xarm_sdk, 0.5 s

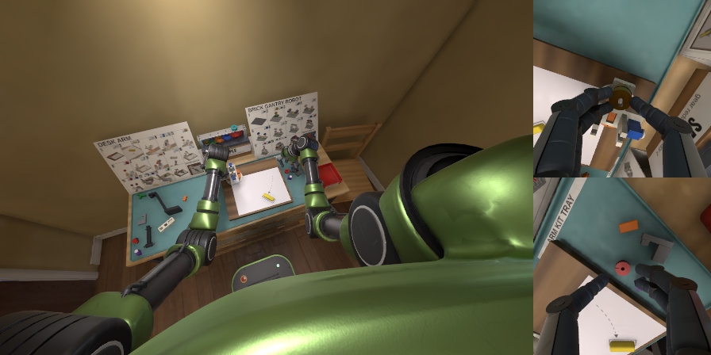R 571 -312 59, 0 0 -100, -71 -70 0, 37, tips 0 -27 146, 12 26 147, -12 26 147. L 626 34 103, -3 1 -100, 97 22 -3, 21, tips 0 19 145, 12 -21 146, -12 -18 146. Base. Camera 98 -23 891, 47 -16 -87, -33 -94 0
right.set_servo_cartesian([570.9, -311.6, 59.2, 179.9, -0.1, -45.4])
right.set_gripper_position(247)
right.move_thumb(0.0, -27.4, 145.7)
right.move_index(11.5, 26.4, 147.1)
right.move_middle(-11.5, 26.3, 146.8)
left.set_servo_cartesian([626.0, 33.5, 103.5, -178.4, -1.1, 102.7])
left.set_gripper_position(144)
left.move_thumb(0.0, 18.9, 144.6)
left.move_index(11.5, -20.6, 146.1)
left.move_middle(-11.5, -18.5, 146.3)
base.move(0.0, 0.0, 0.0)

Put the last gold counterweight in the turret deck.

right.set_servo_cartesian([570.9, -311.6, 59.2, 179.9, -0.2, -45.5])
right.move_thumb(0.0, -27.2, 145.7)
right.move_index(11.5, 26.1, 147.1)
right.move_middle(-11.5, 25.8, 146.9)
left.set_servo_cartesian([626.2, 33.0, 101.8, -178.5, -1.1, 102.7])
left.set_gripper_position(44)
left.move_thumb(0.0, 5.9, 140.5)
left.move_index(11.5, -6.8, 141.3)
left.move_middle(-11.5, -6.1, 142.3)
